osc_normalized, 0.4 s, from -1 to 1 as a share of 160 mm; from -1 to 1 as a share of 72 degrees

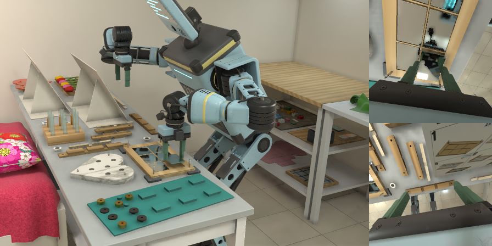R 397 -170 213, 0 0 -100, 0 -100 0, 110. L 385 334 47, 1 1 -100, -100 1 -1, 55. Base. Camera 1070 1692 727, -44 -83 -34, -89 46 3

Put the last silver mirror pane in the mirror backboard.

[0.000, 0.000, 0.000, 0.000, 0.000, 0.000, -1.00, 0.003, 0.005, -0.064, -0.006, 0.004, -0.001, 0.18, 0.000, 0.000, 0.000]
